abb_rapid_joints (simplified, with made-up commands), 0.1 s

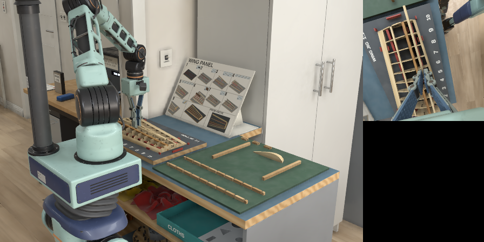R joints -71 42 -39 99 33 51 -73, 404 353 98, 0 2 -100, -100 -1 0, 5. Torso joints 429. Base. Camera -592 -1081 701, 62 72 -33, 76 -65 -1
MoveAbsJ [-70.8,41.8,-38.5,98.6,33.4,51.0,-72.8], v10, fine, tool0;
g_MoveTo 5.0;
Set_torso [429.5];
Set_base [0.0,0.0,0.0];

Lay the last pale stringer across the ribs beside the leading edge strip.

MoveAbsJ [-70.1,44.0,-36.2,97.7,34.5,48.9,-73.6], v200, fine, tool0;
g_MoveTo 0.0;
Set_base [0.1,0.0,0.0];
